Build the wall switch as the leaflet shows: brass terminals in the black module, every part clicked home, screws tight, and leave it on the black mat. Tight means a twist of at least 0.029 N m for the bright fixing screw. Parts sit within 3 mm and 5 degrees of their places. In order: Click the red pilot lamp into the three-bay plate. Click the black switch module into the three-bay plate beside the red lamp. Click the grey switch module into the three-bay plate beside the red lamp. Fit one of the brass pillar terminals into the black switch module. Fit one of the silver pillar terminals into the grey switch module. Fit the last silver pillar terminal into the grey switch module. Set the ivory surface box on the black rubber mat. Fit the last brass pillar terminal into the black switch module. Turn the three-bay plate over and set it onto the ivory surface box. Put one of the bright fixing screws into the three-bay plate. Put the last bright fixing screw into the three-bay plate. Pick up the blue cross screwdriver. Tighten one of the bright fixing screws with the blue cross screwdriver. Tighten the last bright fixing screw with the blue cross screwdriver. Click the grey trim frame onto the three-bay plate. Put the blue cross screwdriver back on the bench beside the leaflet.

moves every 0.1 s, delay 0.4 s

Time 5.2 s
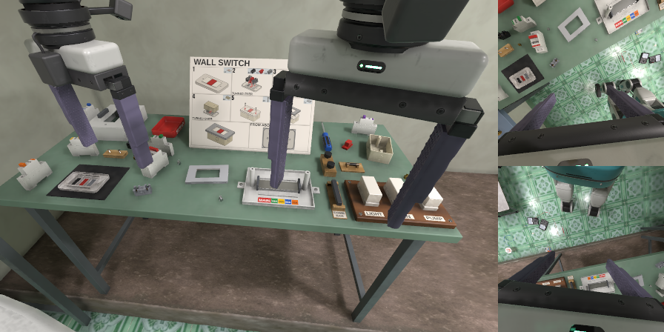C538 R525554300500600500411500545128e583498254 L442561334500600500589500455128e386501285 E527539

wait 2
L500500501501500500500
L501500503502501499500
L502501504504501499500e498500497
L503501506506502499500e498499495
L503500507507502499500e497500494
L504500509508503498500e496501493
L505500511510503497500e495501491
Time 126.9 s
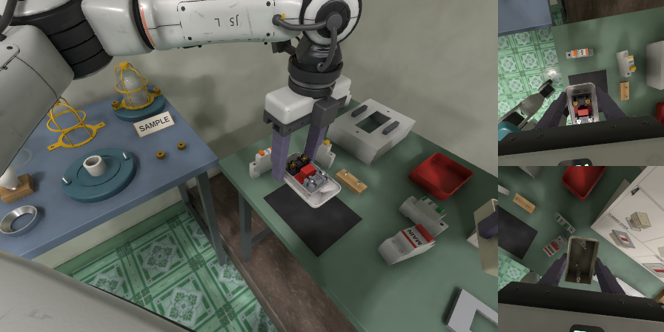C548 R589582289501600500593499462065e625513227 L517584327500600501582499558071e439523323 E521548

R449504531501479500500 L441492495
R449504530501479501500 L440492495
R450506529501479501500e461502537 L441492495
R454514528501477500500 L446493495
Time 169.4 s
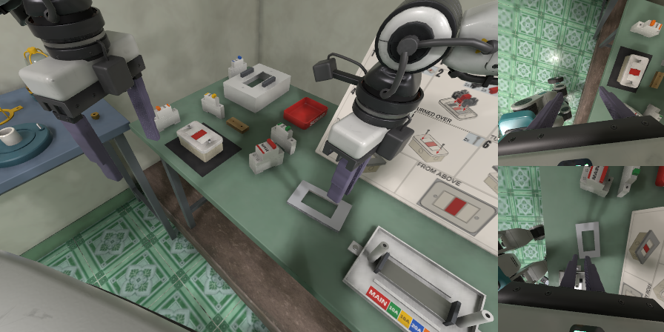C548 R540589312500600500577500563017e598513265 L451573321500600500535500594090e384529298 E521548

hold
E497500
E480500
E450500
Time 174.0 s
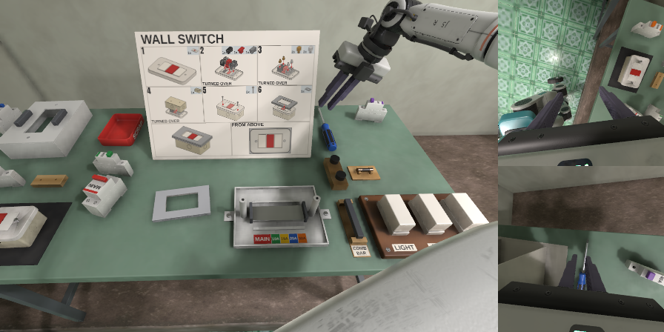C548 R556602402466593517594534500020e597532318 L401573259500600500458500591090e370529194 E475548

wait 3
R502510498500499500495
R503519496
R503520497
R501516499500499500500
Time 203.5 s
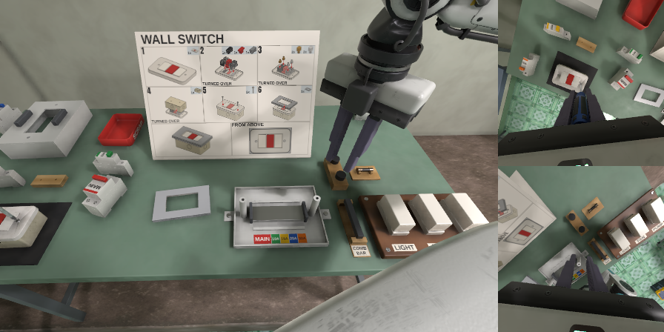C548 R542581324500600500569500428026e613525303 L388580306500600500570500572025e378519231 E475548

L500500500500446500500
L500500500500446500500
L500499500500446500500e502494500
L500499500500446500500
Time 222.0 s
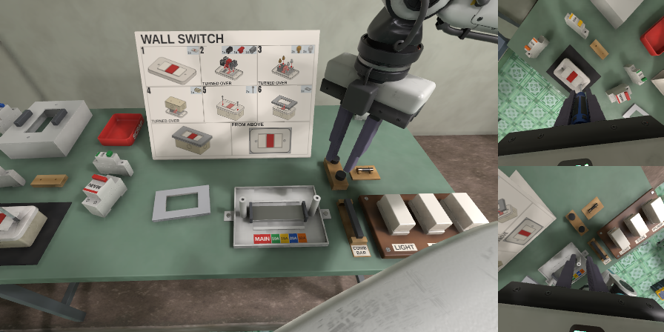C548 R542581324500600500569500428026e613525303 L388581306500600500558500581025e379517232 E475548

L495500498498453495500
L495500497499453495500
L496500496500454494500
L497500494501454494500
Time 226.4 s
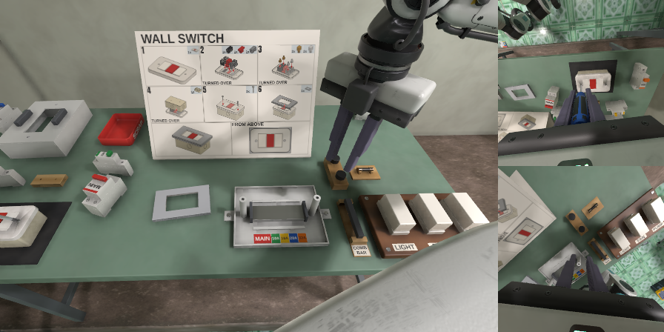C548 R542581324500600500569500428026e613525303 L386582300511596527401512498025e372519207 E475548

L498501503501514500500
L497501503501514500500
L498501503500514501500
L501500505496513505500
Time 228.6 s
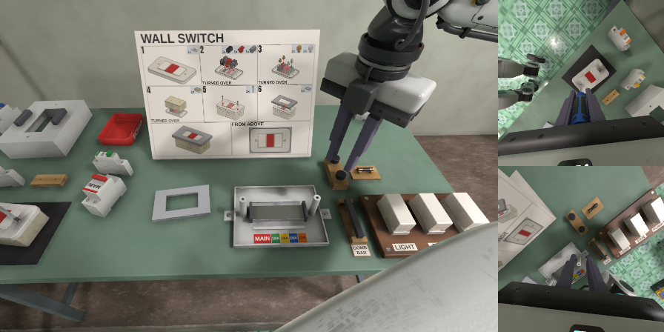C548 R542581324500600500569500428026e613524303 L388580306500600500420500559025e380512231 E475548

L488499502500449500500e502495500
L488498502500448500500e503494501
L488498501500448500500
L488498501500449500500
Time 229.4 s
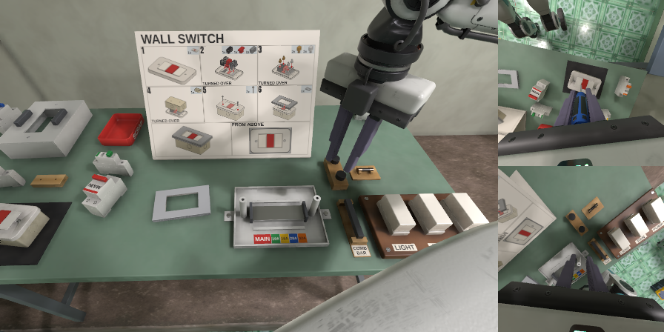C548 R542581324500600500569500428026e613525303 L380576306501600500416500446025e382508231 E475548

L488498501500449500500
L488498501500449500500
L489499501500448500500
L489499501499448500500e501503505
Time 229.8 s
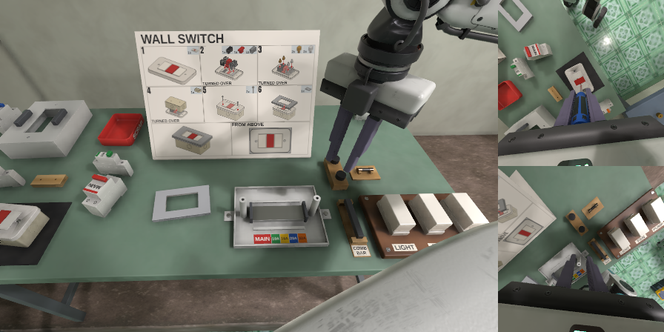C548 R542581324500600500569500428026e613525303 L375576307500600500479500402025e383507232 E475548

L489498501500452500500e498508504
L493500501500470500500
hold
L500499500
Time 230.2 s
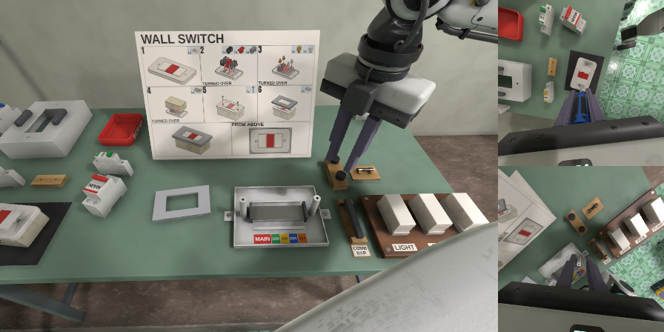C548 R542581324500600500569500428026e613525303 L369575307500600500562500421025e384507234 E475548

L500499500500500500500
hold
L500500500
hold
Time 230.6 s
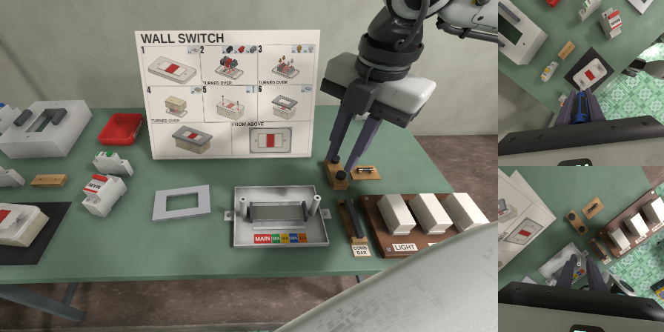C548 R542581324500600500569500428026e613525303 L367575307500600500580500440025e383508234 E475548

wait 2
L501506500500484500500
L503512501500470500500
L502511501500477500500
L501507500
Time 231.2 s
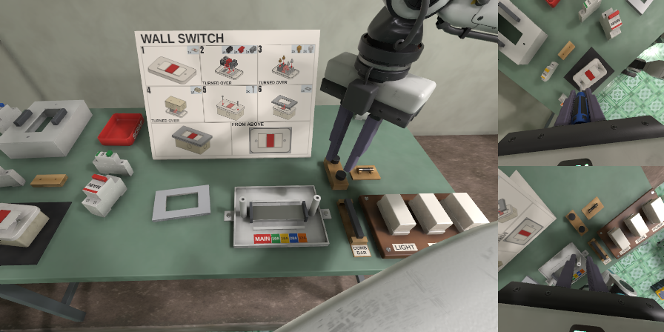C548 R542581324500600500569500428026e613525303 L367575308500600500580500440025e383508234 E475548

L501506500
L500506500
hold
hold
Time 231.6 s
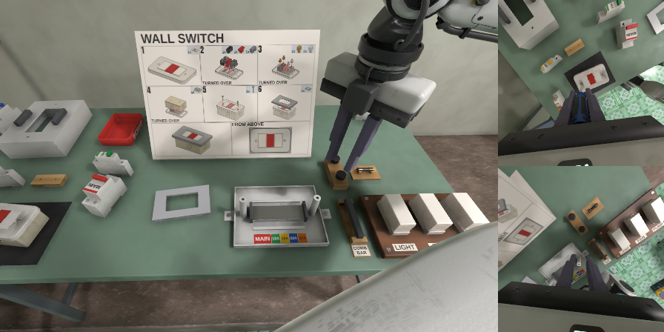C548 R542581324500600500569500428026e613525303 L368579308500600500594500467025e383509234 E475548

hold
L499504500500522500500
L500504500500544500500
L499504500500552500500
L500504500500553500500
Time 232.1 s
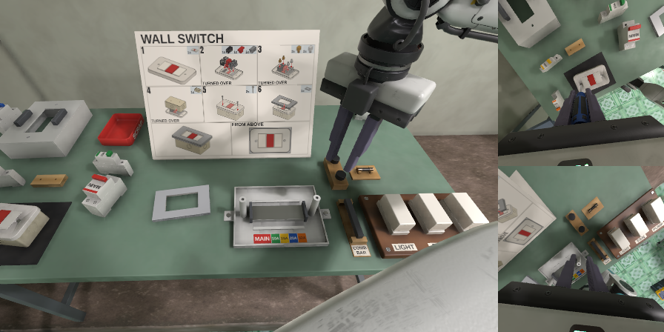C548 R542581324500600500569500428026e613525303 L368580308500600500594500467025e383509234 E475548

L500504500500553500500
L500504500501553500500e497503498
L500504500501553499500e497504498
L500504501500553499500e499503499
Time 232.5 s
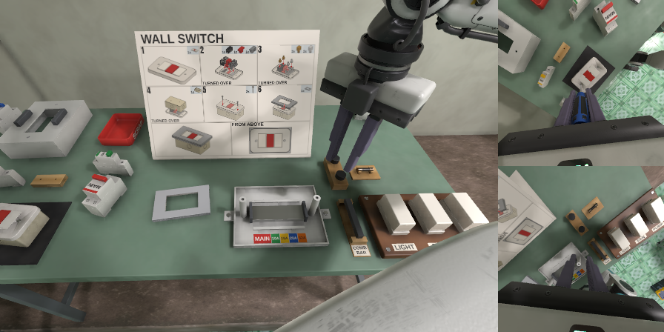C548 R542581324500600500569500428026e613525303 L368580308500600500550500413025e382512234 E475548

L500504501500553499500e498506500
L501504501500553499500e498506499
L500504500500553500500
L500504500500553500500
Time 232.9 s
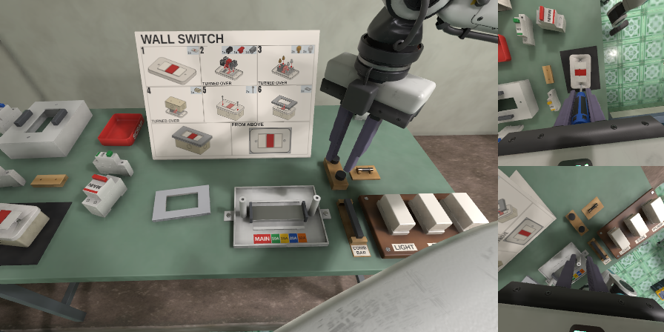C548 R542581324500600500569500428026e613525303 L368580308499600500484500401025e381513234 E475548

L500504500500553499500
L500504500500553499500
L501504500500553499500
L501504500500554499500
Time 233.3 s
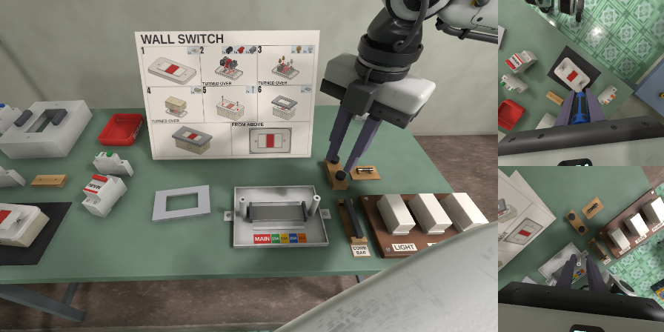C548 R542581324500600500569500428026e613525303 L368580308499600500418499442025e381515234 E475548

L501504500500554499500e499502499
L501504500500553499500
L501504500500553499500
L501504500499553499500
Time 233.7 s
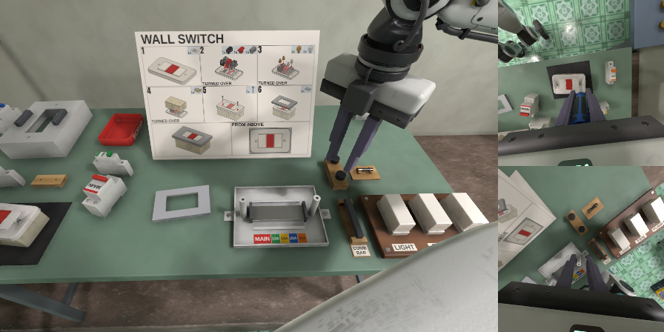C548 R542581324500600500569500428026e613525303 L368580308499600500401499517025e380517234 E475548

L501504500499553499500
L501504500499553499500
L501504499500553498500
L501504499499553498500e500501500
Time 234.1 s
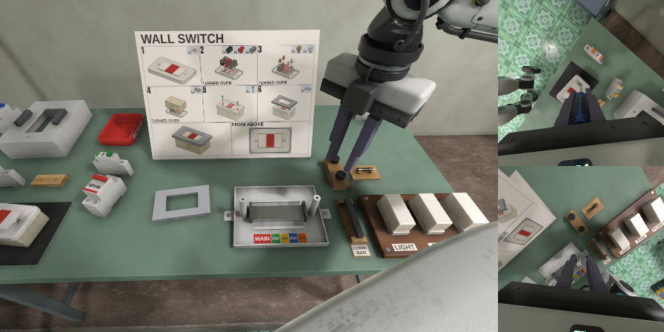C548 R542581324500600500569500428026e613525303 L368580308499600500443499582025e380517234 E475548

L502504499499553499500
L502504499499553500500
L501504499499554499500
L501504499499550499500
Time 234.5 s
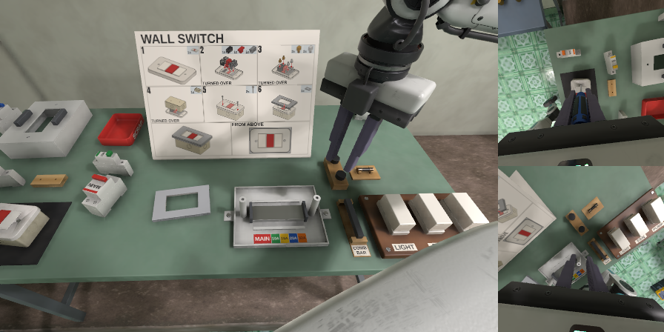C548 R542581324500600500569500428026e613524303 L368580308499600501518499598025e379518233 E475548

L501504499499531499500
L501504499499512499500
hold
hold
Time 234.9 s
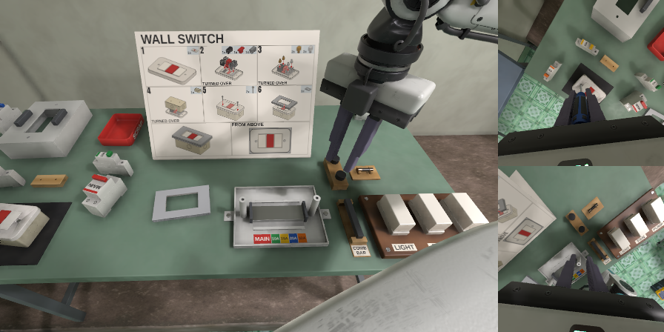C548 R542581324500600500569500428026e613525303 L368580308499600501582500557025e379520233 E475548

L501500499
L501496499499496499500
L501496499499478499500
L500497500500458500500
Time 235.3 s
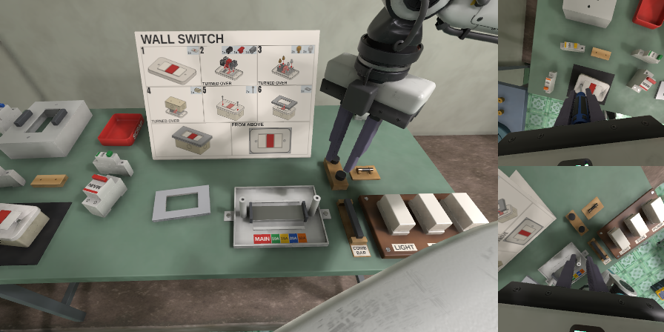C548 R542581324500600500569500428026e613525303 L368580308499600501591500541025e379520233 E475548

L500499500500448500500
L500499500500447500500e501494500
L500500500500447500500
L500499501500446500500
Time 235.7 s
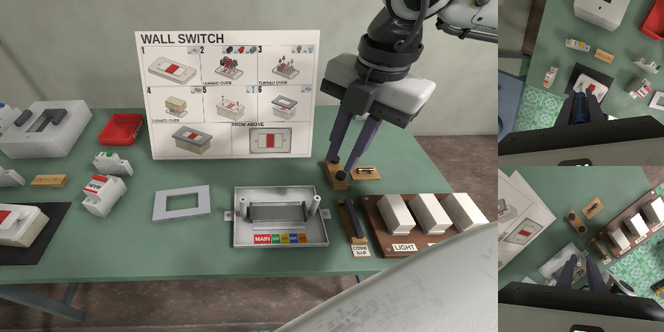C548 R542581324500600500569500428026e613525303 L368579308500600500573500568025e379519234 E475548

L500500500500446500500
L500500500500447500500
L500500500500447500500
L500500500500446499500e502495500
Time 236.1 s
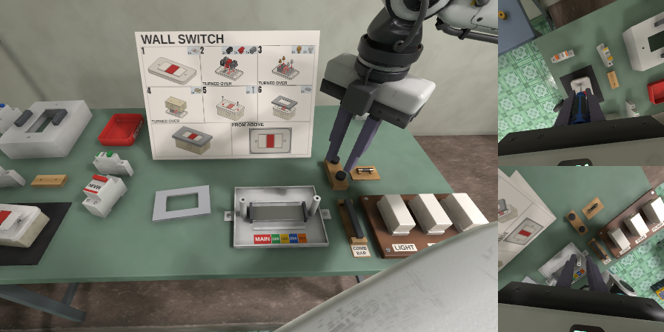C548 R542581324500600500569500428026e613525303 L368579308500600500501500600025e380518234 E475548

L500500500500446500500
L500499500500446500500
L500500500500447500500
L499500500500447500500
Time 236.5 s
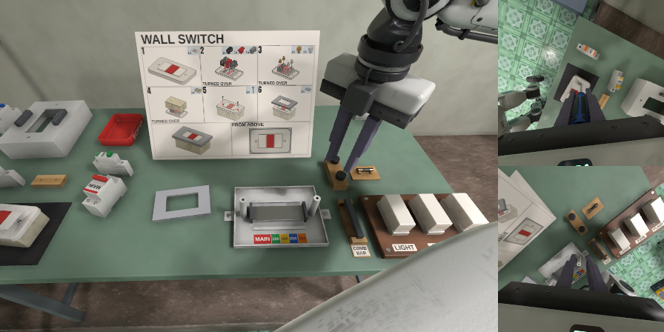C548 R542581324500600500569500428026e613525303 L368579308500600500428500570025e380517234 E475548

L500500500500446500500
L501500500500446500500
L500500500500447500500e502493500
L500500500500447500500
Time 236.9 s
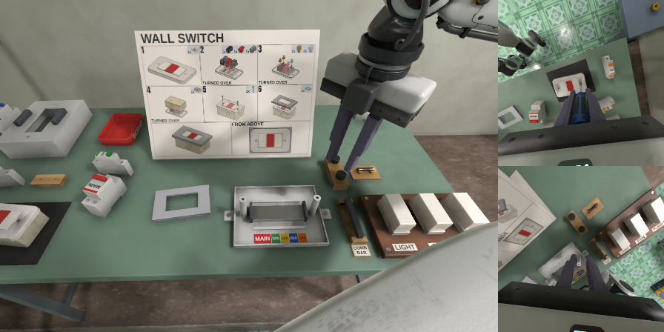C548 R542581324500600500569500428026e613525303 L368579308500600500400500496025e381515234 E475548

L500499500500446500500
L500500500500446500500
L500500500500447500500
L500500500500447500500
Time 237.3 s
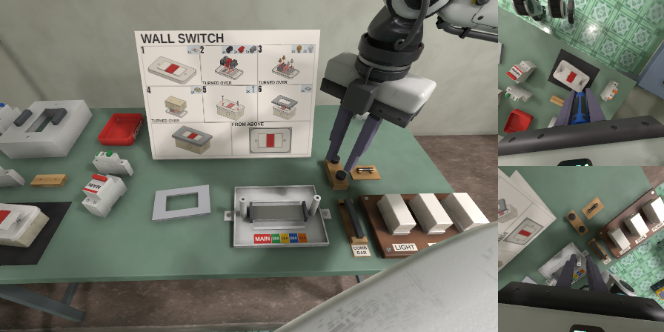C548 R542581324500600500569500428026e613525303 L368579308500600500434500425025e381513234 E475548

L500500500500446500500
L500499500500446499500
L500499500500447499500e503493502
L500500500499446500500
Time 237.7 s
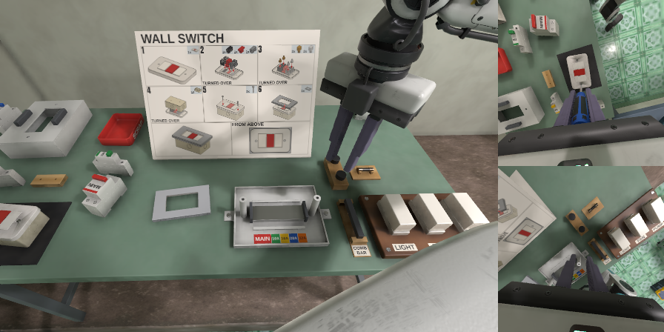C548 R542581324500600500569500428026e613525303 L368579308500600500509500400025e382512234 E475548

L500500500499446500500
L500501500500450500500
L500503500500469500500
L501506499
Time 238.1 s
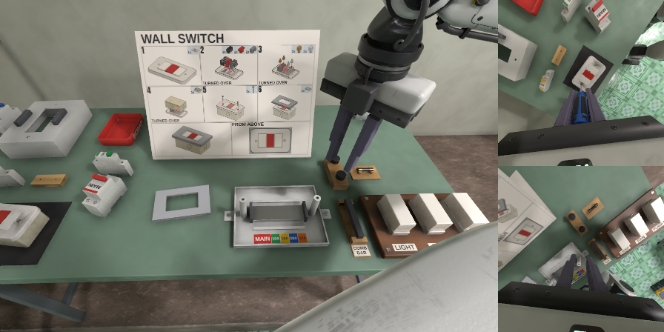C548 R542581324500600500569500428026e613525303 L368579308500600500579500439025e383510234 E475548

L500505500
hold
hold
L500504500500500500500
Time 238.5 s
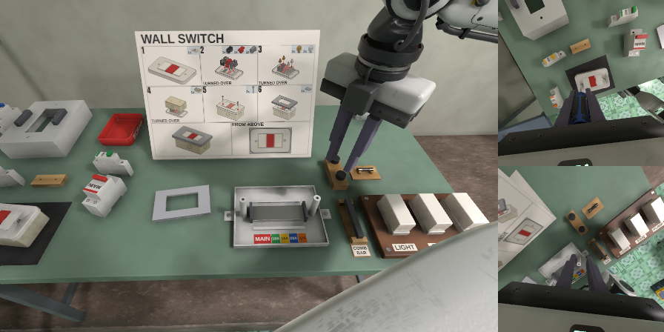C548 R542581324500600500569500428026e613525303 L368580308499600500598500482025e383509234 E475548

hold
hold
L500504500500523499500
L500504500500546499500
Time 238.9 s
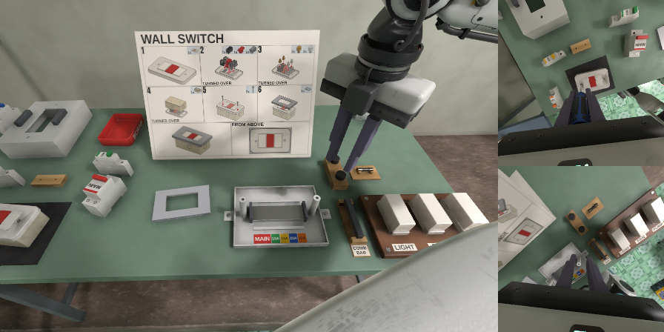C548 R542581324500600500569500428026e613525303 L368580308500600500598500482025e383509235 E475548

L500504500500555500500
L500504500500555500500
L500504500500555500500e498503498
L499504500501556499500e498502498
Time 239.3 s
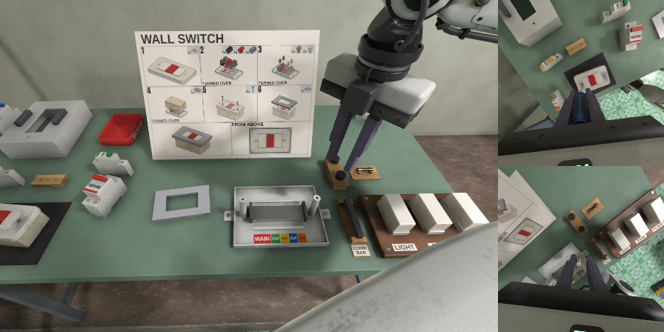C548 R542581324500600500569500428026e613525303 L368580308500600500582500443025e383510234 E475548

L499504500501556499500e497505498
L500504501500555500500
L500504501500555500500
L500504501501556500500
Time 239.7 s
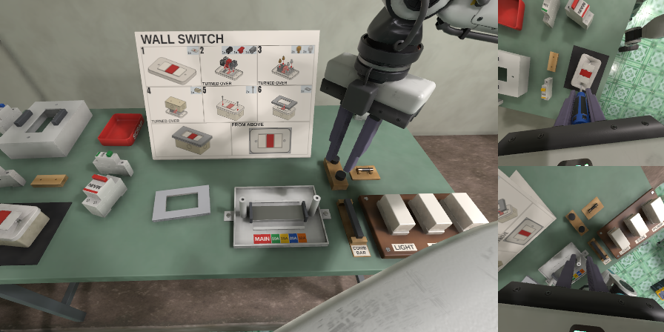C548 R542581324500600500569500428026e613525303 L368580308500600500524500403025e382512234 E475548

L499504500501556499500
L499504500501555499500
L500504501501555499500
L500504501501556500500e498503499
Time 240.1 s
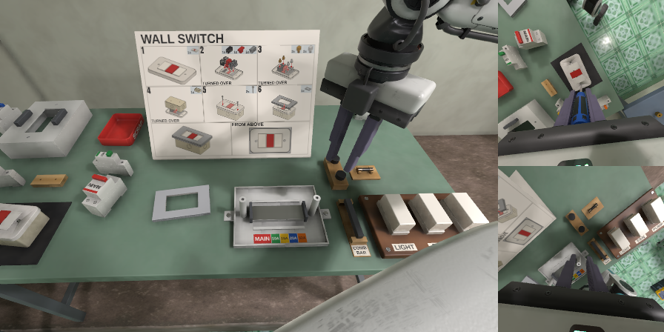C548 R542581324500600500569500428026e613525303 L368580308499600499445499416025e381514234 E475548

L500504501500556500500e499503499
L500504501500556500500e499503499
L500504501501555499500
L500504501501555499500
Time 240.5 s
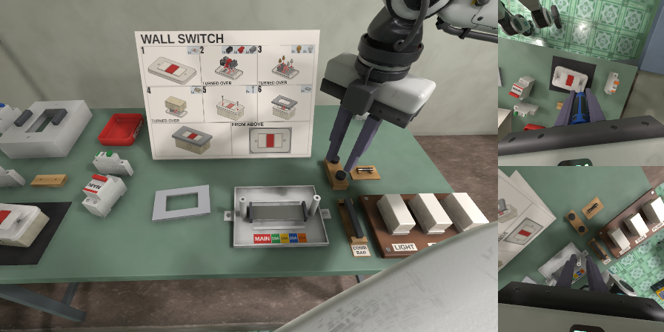C548 R542581324500600500569500428026e613525303 L368580308500600500401499484025e380516234 E475548

L499504499500556500500
L499504499500556500500
L499504499500555500500
L498504500500555500500
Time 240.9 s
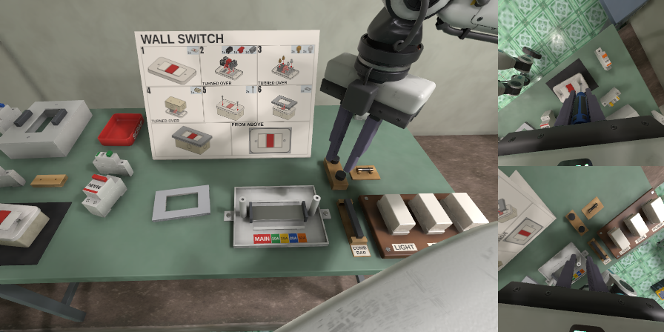C548 R542581324500600500569500428026e613525303 L368580308500600500428500569025e380517234 E475548

L498504500500555501500e500500500
L499504501500555501500
L499504501501556501500
L499504501501556500500
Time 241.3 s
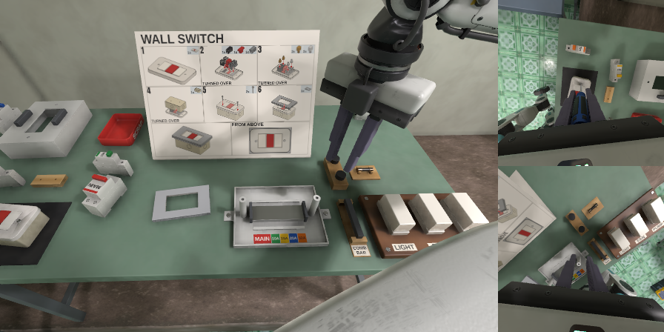C548 R542581324500600500569500428026e613525303 L368580308501600500491500600025e379519234 E475548

L499504501501556500500
L499504501501552500500
L499504501501532500500
L499504502501512500500
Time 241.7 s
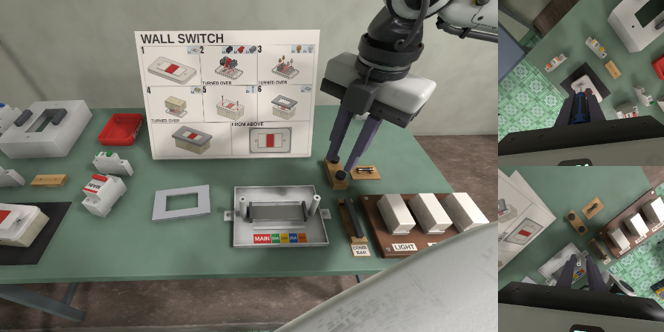C548 R542581324500600500569500428026e613525303 L368580308500600500567500574025e379519234 E475548

hold
hold
L500500502
L500496501501497500500
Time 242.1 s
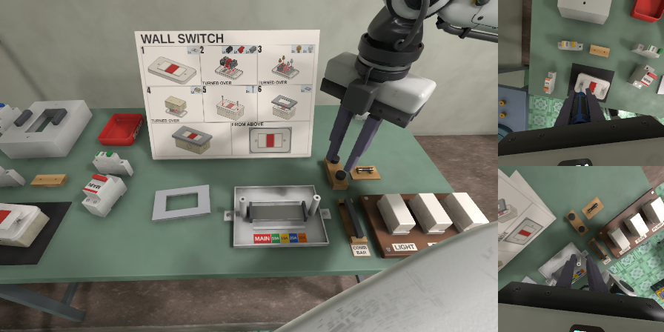C548 R542581324500600500569500428026e613525303 L368580307500600499594500534025e379520234 E475548

L500496501501478500500
L500497500500457500500e501495499
L500499500500448500500
L500499500500446500500
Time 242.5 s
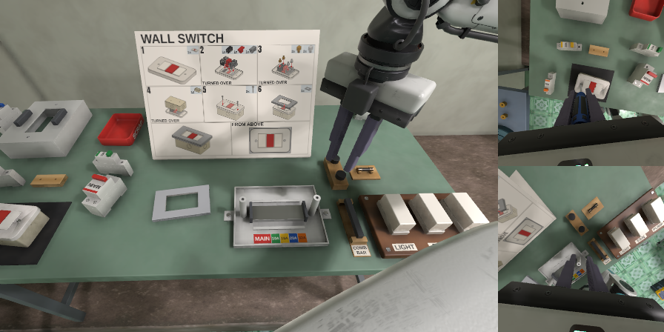C548 R542581324500600500569500428026e613525303 L368580308500600500593500536025e379520234 E475548

L500500500500446499500
L500500500500446499500
L500500500500445500500e501495500
L500500500500445500500
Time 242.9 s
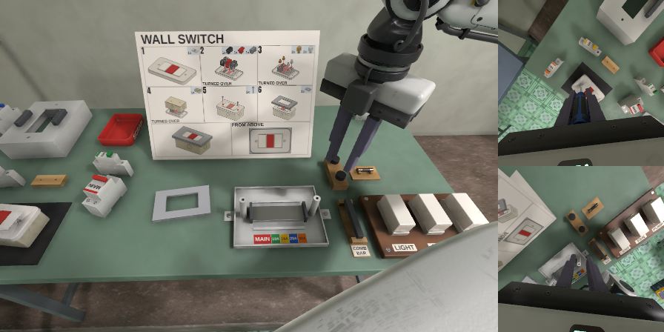C548 R542581324500600500569500428026e613525303 L368579308500600500547500589025e380519234 E475548

L500500500500446500500
L500500500500446500500
L500499500500446500500
L500499500500446500500
